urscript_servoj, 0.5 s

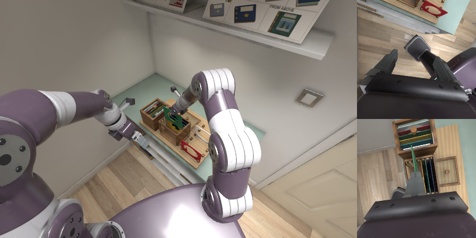R joints 7 24 32 87 59 21 90, 564 -181 1079, 45 26 -86, 50 -87 0, 1. L joints -17 11 -3 122 20 50 131, 356 36 1211, -3 -27 -96, -80 -58 19, 94. Torso joints 839. Base. Camera 15 -26 1710, 60 -21 -77, -33 -95 0
servoj([0.1207, 0.4134, 0.5664, 1.5164, 1.0278, 0.3674, 1.5770]) # right
rq_move(252) # right
servoj([-0.2997, 0.1867, -0.0604, 2.1293, 0.3526, 0.8686, 2.2891]) # left
rq_move(0) # left
set_torso([0.839])
set_base([0.000, 0.000, 0.0000])

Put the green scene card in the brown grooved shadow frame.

servoj([0.1549, 0.3642, 0.9680, 1.2685, 1.4841, 0.3714, 1.0872]) # right
rq_move(254) # right
servoj([-0.2989, 0.1881, -0.0604, 2.1280, 0.3528, 0.8693, 2.2884]) # left
set_base([0.000, 0.000, 0.0005])
